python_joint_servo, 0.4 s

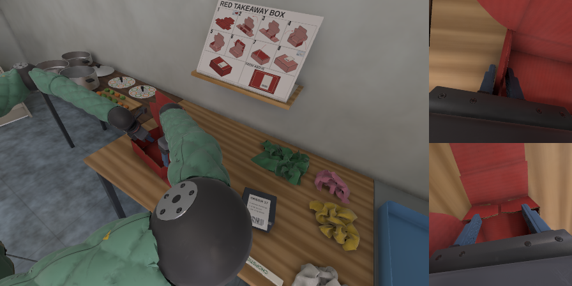R joints 126 32 -126 106 -64 70 -30, 742 -115 880, -1 0 -100, -100 1 1, 79. L joints 99 41 -98 118 62 -81 78, 769 106 835, 54 5 -84, -2 -100 -7, 21. Torso joints 441. Base. Camera 394 -572 1475, 60 45 -66, 66 -75 8
right.servo_j([2.200, 0.563, -2.196, 1.852, -1.111, 1.216, -0.522])
right.gripper.move(0.079)
left.servo_j([1.736, 0.716, -1.715, 2.064, 1.087, -1.421, 1.366])
left.gripper.move(0.021)
torso.move(0.441)
base.move(0.000, 0.000, 0.000)

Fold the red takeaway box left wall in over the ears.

right.servo_j([2.197, 0.563, -2.203, 1.860, -1.124, 1.204, -0.512])
left.servo_j([1.723, 0.764, -1.693, 2.073, 1.111, -1.342, 1.378])
left.gripper.move(0.000)
torso.move(0.438)
base.move(0.000, 0.000, -0.001)
